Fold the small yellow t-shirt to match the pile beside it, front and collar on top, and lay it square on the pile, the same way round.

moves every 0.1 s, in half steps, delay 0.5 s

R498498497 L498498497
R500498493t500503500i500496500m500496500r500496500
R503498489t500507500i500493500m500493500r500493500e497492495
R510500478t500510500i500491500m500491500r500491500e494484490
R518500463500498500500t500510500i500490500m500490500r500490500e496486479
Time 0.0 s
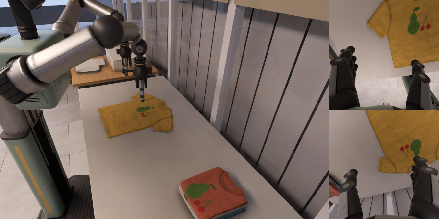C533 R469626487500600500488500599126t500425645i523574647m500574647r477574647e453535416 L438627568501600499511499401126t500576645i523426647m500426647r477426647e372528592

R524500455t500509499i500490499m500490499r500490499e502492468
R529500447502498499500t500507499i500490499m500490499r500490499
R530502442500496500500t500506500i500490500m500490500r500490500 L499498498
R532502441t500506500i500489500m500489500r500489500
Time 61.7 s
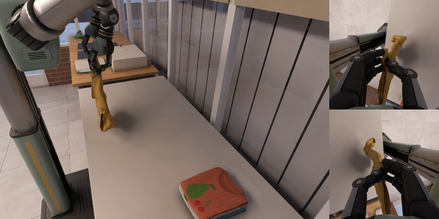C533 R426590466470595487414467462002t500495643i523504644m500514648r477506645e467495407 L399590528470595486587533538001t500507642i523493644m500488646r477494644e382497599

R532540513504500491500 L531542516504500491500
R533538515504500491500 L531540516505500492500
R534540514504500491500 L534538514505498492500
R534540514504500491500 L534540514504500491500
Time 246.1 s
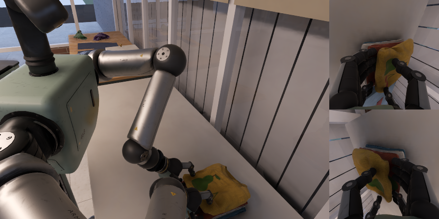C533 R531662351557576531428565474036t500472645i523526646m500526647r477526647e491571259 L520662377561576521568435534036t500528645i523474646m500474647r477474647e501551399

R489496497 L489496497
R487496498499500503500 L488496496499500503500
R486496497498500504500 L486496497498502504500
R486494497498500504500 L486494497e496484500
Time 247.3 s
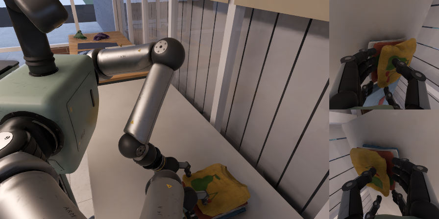C533 R526660349553580529425560472036t500472645i523526646m500526647r477526647e491567259 L515660375557580519572440536036t500528645i523474646m500474647r477474647e499546399

R497488502496500505500t500498500i500502500m500502500r500502500 L497488502498500504500t500502500i500498500m500498500r500498500
R499484503497498507500t500496500i500505500m500504500r500505500 L498486504499502506500t500504500i500496500m500496500r500496500
R499484503497498507500t500498500i500502500m500502500r500502500 L499484503497502507500t500502500i500499500m500498500r500499500
R499482503499500506500t500495500i500505500m500505500r500505500 L498482501497500507500t500505500i500496500m500496500r500496500
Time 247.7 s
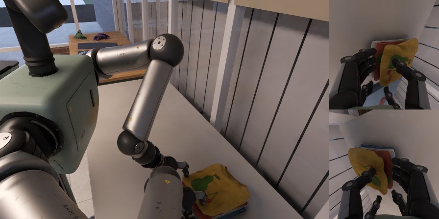C533 R524659348550582528423557472036t500472645i523526646m500526647r477526647e491565260 L513659374554582518574443536036t500528645i523474646m500474647r477474647e499544401

R499482503498500504500t500495500i500505500m500505500r500505500 L498482501498500504500t500505500i500495500m500495500r500495500
R498488501498500504500r500504500 L498488501499500503500t500505500
hold
hold
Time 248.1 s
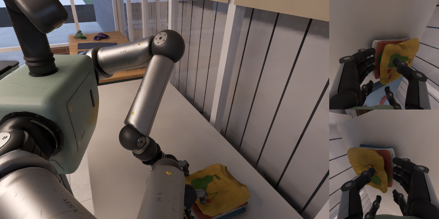C533 R524657348546585527421553470043t500469645i523530646m500530647r477530647e492562261 L513657374551585516577447537042t500531645i523470647m500471647r477470647e500541406

hold
R499494503t500498500i500501500m500502500r500502500 L498496504498500501500t500502500i500498500m500498500r500498500
R499490503498500501500 L498492504
R499484503498500504500t500495500i500505500m500505500r500505500 L499484506498500504500t500505500i500495500m500495500r500495500
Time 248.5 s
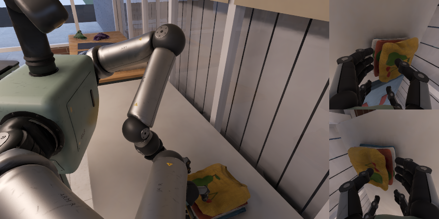C533 R524654348543586526419550469052t500465645i523534646m500534647r477534647e492559262 L513654374548586515578450537052t500535645i523466647m500466647r477466647e501539408

R502478499496500505500t500498500i500502500m500501500r500501500e500474507 L498478508497500507500t500502500i500498500m500498500r500498500
R506470499497500507500t500495500i500504500m500504500r500504500 L501470509497500507500t500504500i500496500m500496500r500496500
R507464500495500508500t500498500i500501500m500501500r500501500 L502466511496500509500t500502500i500499500m500499500r500498500
R509460499495500510500t500495500i500505500m500505500r500505500 L503462512496502512500t500505500i500495500m500495500r500495500
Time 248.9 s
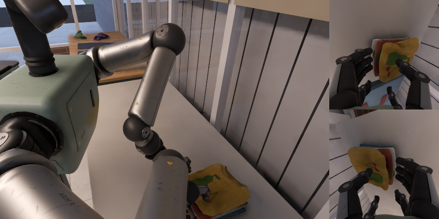C533 R524653348542587525419549469055t500463644i523535646m500536647r477536647e492558262 L513653374547587514579451537056t500538645i523464646m500464647r477464647e501539410

R512460500495498510500t500498500i500502500m500501500r500501500 L504462514496502512500t500502500i500498500m500499500r500499500
R514462501495498510500t500496500i500504500m500504500r500504500 L507462515496500509500t500504500i500496500m500496500r500496500
R513464499495500510500t500498500i500501500m500501500r500501500 L508462514496500509500t500502500i500499500m500499500r500499500
R515464498494500509500t500495500i500504500m500505500r500505500 L508464514497500511500t500505500i500496500m500495500r500495500
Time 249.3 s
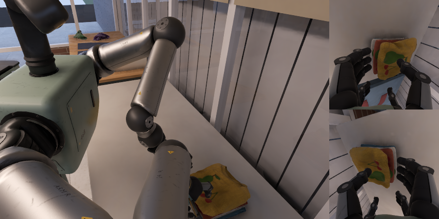C533 R526648347539589523417544467062t500460644i523539646m500539647r477539647e492553264 L513648375543590512581456539062t500541645i523461646m500461647r477461647e501534418

R515466502494500509500t500499500i500501500m500501500r500501500 L508468516497500511500t500501500i500499500m500498500r500499500
R518468503494500509500t500496500i500504500m500504500r500504500e506472522 L511468519496500509500t500504500i500496500m500496500r500496500e490484546
R520470502494498509500t500499500i500502500m500501500r500501500 L514470519496500509500t500502500i500498500m500499500r500499500
R523468503494498509500t500495500i500505500m500504500r500505500 L514470519497500511500t500505500i500495500m500496500r500495500
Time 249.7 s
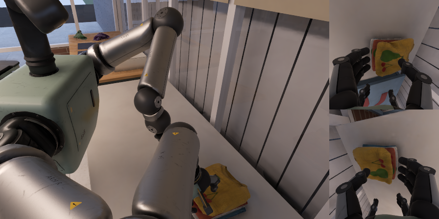C533 R529640347531593520414536465068t500456644i523542646m500542647r477542647e491547265 L515639378536593509585464539068t500544645i523458646m500458647r477458647e500530430

R524470504494500509500t500493500i500507500m500507500r500507500 L516470518497500511500t500507500i500493500m500493500r500493500
R526470505494500509500t500490500i500510500m500510500r500510500 L520470521496500509500t500510500i500490500m500490500r500490500
R528472507494500509500t500488500i500511500m500511500r500511500 L521474522496500509500t500512500i500489500m500489500r500489500
R529472506494500509500t500487500i500511500m500511500r500511500 L522474521497500511500t500513500i500489500m500488500r500489500
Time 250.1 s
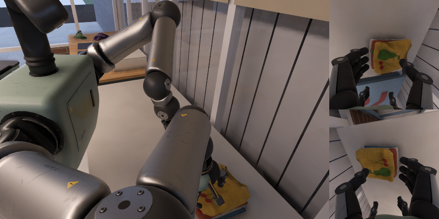C533 R533633347525596515412529463074t500454645i523545647m500545647r477545647e492541269 L518633382528596508587471540074t500547645i523455647m500455647r477455647e498526440

R532472506495500508500t500486500i500511500m500511500r500511500 L524474523497500511500t500512500i500489500m500488500r500489500
R534474505495500508500t500491501i500511500m500512500r500511500 L526474524496500509500t500513500i500489500m500489500r500489500
R535476507495500508500t500491501i500510500m500511500r500511500 L527476525498500508500i500490500m500490499r500490500
R535478507494500506500t500492501i500508500m500508500r500508500 L527478525498500508500t500508500i500492500m500493500r500492500
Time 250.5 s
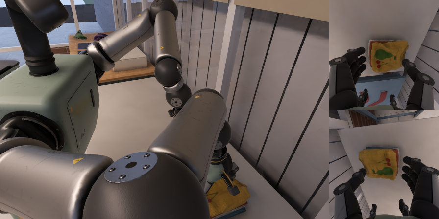C533 R539627347518598511410521462092t500445645i523555647m500554647r477555647e494537276 L522627386520598505589479540093t500556645i523445647m500445647r477445647e496525448

R535480507494500506500t500493500 L526480524498500508500t500505500m500496500
R526484505494500506500t500496499e509484549 L521484520500500507500
R521488504495500503500e506482544 L517488516499500506500
R514490503e503486531 L511492510
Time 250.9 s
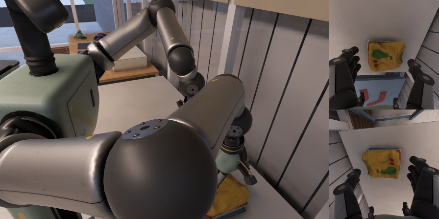C533 R546622348511599507409513461121t500432646i523569647m500570647r477569647e497534283 L528622391513599503591487540122t500570645i523431647m500430647r477430647e494525454

R508494502500500500500e501490521 L506494506
hold
R499498498500500500500
hold
